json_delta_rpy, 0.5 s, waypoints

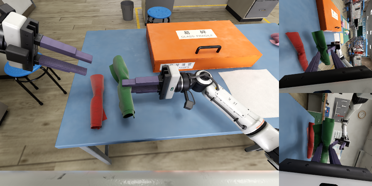R 412 45 115, -9 100 0, 0 0 100, 26. L 431 161 195, 11 -83 -55, 4 -55 83, 46. Base. Head 0 55. Camera 142 0 461, 57 0 -82, 0 -100 0

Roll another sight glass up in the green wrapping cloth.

{"right": {"position": {"x": -0.1, "y": 0.0, "z": 0.4}, "rotation": {"roll": 0.1, "pitch": -0.1, "yaw": 0.0}, "grip": 0.14}, "left": {"position": {"x": 5.2, "y": -43.8, "z": -18.0}, "rotation": {"roll": 12.9, "pitch": 1.0, "yaw": 0.8}, "grip": 0.38}}
